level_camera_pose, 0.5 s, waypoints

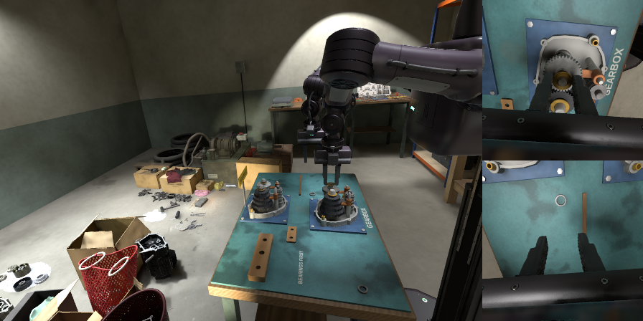R 251 361 899, 0 100 0, -97 0 25, 39. L 274 389 749, 0 100 0, 97 0 -25, 25. Base. Camera 508, -4 35 94, 99 10 0
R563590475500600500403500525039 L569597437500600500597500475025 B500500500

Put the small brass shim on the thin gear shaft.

L569600437500600500597500475035
